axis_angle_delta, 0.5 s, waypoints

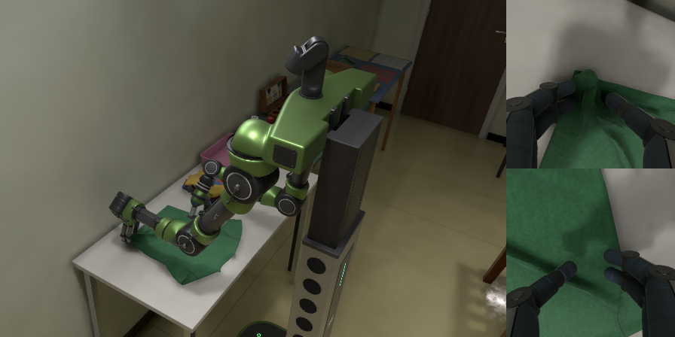R 480 -111 43, 0 0 -100, -19 -98 0, 30, tips 0 -25 146, 12 23 147, -12 23 147. L 652 117 29, 9 0 -100, 24 -97 2, 34, tips 0 26 145, 12 -25 147, -12 -25 147. Base. Camera -393 1144 1328, 38 -74 -55, -86 -50 8

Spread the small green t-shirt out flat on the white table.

right position: 0.0 0.0 0.0; gripper: 3.1; thumb: 0.0 0.0 0.1; index: 0.0 0.0 0.1; middle: 0.0 0.0 0.0
left position: -0.2 0.6 4.2; rotation: 0.18 -0.97 -0.17 2.1; gripper: 3.4; thumb: 0.0 0.0 0.0; index: 0.0 -0.1 0.0; middle: 0.0 0.0 0.0
base: 0.0 0.0 0.0
